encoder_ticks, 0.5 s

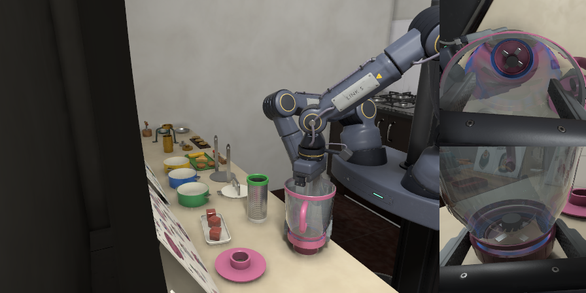R joints -5 82 1 113 142 77 -25, 452 87 44, 62 77 -14, 78 -63 0, 103. L joints -17 38 2 101 -27 51 -20, 457 92 154, 1 1 -100, 84 54 1, 95. Torso joints 512. Base. Camera 937 769 572, -30 -90 -31, -94 33 -3
1986,2979,2064,3334,3660,2928,1767,103,1853,2481,2069,3193,1737,2628,1826,95,512,0,0,2048

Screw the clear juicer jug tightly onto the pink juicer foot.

1986,2979,2064,3334,3661,2926,1768,95,1976,2489,2229,3203,1626,2656,1210,102,512,0,0,2048
